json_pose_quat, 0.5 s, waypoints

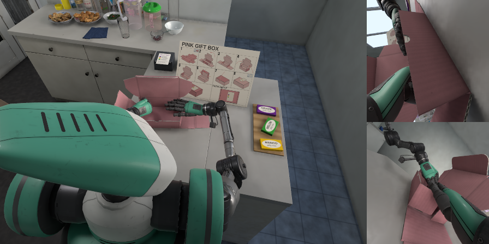R 612 -106 817, 9 54 -83, 7 83 55, 28, tips 55 105 73, 26 143 97, 4 153 102, -18 144 98, -40 123 85. L 644 99 848, 77 36 -52, -42 91 0, 0, tips 14 -40 123, 21 -53 125, 4 -52 124, -12 -51 122, -27 -51 109. Base. Camera -132 -155 1672, 64 3 -76, 7 -100 2
{"right": {"position": [0.612, -0.106, 0.817], "rotation": [0.034, 0.048, 0.956, 0.286], "gripper": 0.028, "thumb": [0.055, 0.105, 0.073], "index": [0.026, 0.143, 0.097], "middle": [0.004, 0.153, 0.102], "ring": [-0.018, 0.144, 0.098], "little": [-0.040, 0.123, 0.085]}, "left": {"position": [0.644, 0.099, 0.848], "rotation": [0.478, -0.187, 0.852, 0.107], "gripper": 0.000, "thumb": [0.014, -0.040, 0.123], "index": [0.021, -0.053, 0.125], "middle": [0.004, -0.052, 0.124], "ring": [-0.012, -0.051, 0.122], "little": [-0.027, -0.051, 0.109]}, "base": [0.000, 0.000, 0.000]}

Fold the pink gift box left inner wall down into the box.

{"right": {"position": [0.615, -0.099, 0.795], "rotation": [-0.043, 0.073, 0.955, 0.286], "gripper": 0.030, "thumb": [0.056, 0.103, 0.075], "middle": [0.004, 0.153, 0.103]}, "left": {"position": [0.645, 0.099, 0.843], "rotation": [0.473, -0.187, 0.854, 0.108], "thumb": [0.018, -0.067, 0.110], "index": [0.020, -0.040, 0.119], "middle": [0.005, -0.043, 0.119], "ring": [-0.012, -0.047, 0.120], "little": [-0.027, -0.052, 0.109]}, "base": [0.000, 0.000, 0.001]}
